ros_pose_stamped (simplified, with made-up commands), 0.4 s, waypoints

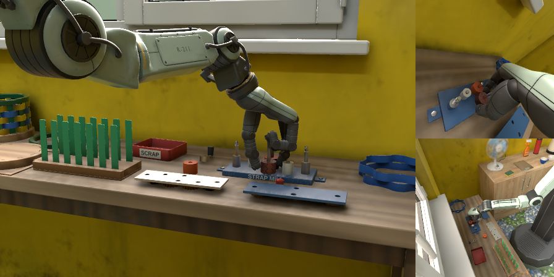R 582 -384 38, 0 0 -100, 39 -92 0, 21, tips 19 28 149, 20 84 149, 8 52 90, -13 48 80. Camera -351 -340 304, 97 9 -23, 9 -100 0
pose: {position: {x: 0.5816, y: -0.3836, z: 0.0382}, orientation: {x: -0.980, y: -0.200, z: 0.001, w: 0.000}}
gripper: {position: 0.0209}
thumb: {thumb_x: 0.0194, thumb_y: 0.0282, thumb_z: 0.1488}
index: {index_x: 0.0201, index_y: 0.0839, index_z: 0.1495}
middle: {middle_x: 0.0081, middle_y: 0.0524, middle_z: 0.0897}
ring: {ring_x: -0.0134, ring_y: 0.0483, ring_z: 0.0796}

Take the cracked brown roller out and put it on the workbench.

pose: {position: {x: 0.5818, y: -0.3838, z: 0.0365}, orientation: {x: -0.980, y: -0.201, z: 0.001, w: -0.001}}
gripper: {position: 0.0142}
thumb: {thumb_x: 0.0194, thumb_y: 0.0352, thumb_z: 0.1488}
index: {index_x: 0.0201, index_y: 0.0809, index_z: 0.1505}
middle: {middle_x: 0.0080, middle_y: 0.0532, middle_z: 0.0890}
ring: {ring_x: -0.0133, ring_y: 0.0483, ring_z: 0.0797}
